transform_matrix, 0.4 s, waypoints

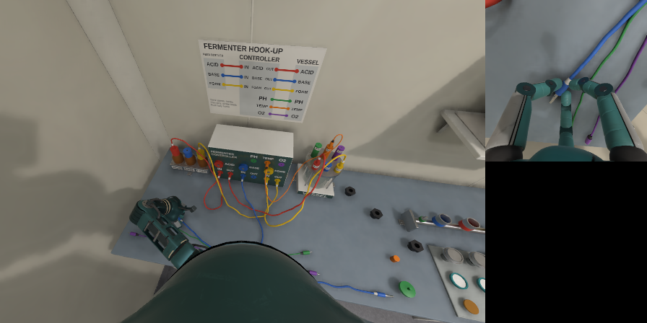R 404 280 15, 1 0 -100, -85 52 -1, 13, tips 0 -17 152, 12 7 151, -12 7 152. Base. Camera 104 -2 815, 61 -1 -79, -1 -100 0
matrix: -0.523 -0.852 0.011 0.404 -0.852 0.523 0.001 0.280 -0.006 -0.009 -1.000 0.015; gripper: 0.013; thumb: 0.000 -0.017 0.152; index: 0.012 0.007 0.151; middle: -0.012 0.007 0.152
base: 0.000 0.000 0.000

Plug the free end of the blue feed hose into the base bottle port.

matrix: -0.523 -0.852 -0.001 0.402 -0.852 0.523 -0.001 0.280 0.001 0.000 -1.000 0.023; gripper: 0.000; thumb: 0.000 0.000 0.145; index: -0.003 -0.002 0.141; middle: 0.005 -0.003 0.141
base: 0.000 0.000 0.001
